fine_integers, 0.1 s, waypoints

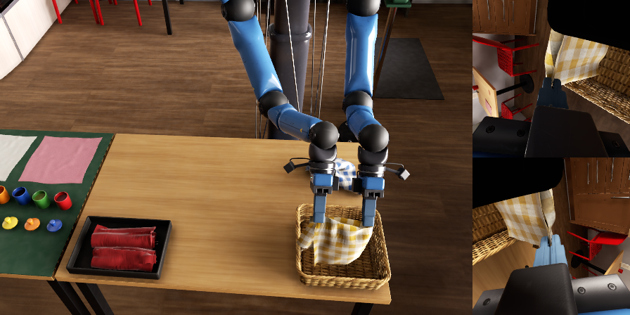R 785 -26 236, 66 -9 -75, 74 -9 66, 4. L 803 102 235, 65 -8 -76, -75 10 -65, 2. Base. Camera 1440 -237 1156, -70 0 -72, 3 100 -3
78550,-2638,23646,18961,16673,6259,427,80288,10242,23497,-17023,19344,-7218,237,0,0,0

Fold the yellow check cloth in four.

78833,-2013,22841,18877,16762,6343,570,80574,10846,22815,-17054,19226,-7269,558,-4,9,2
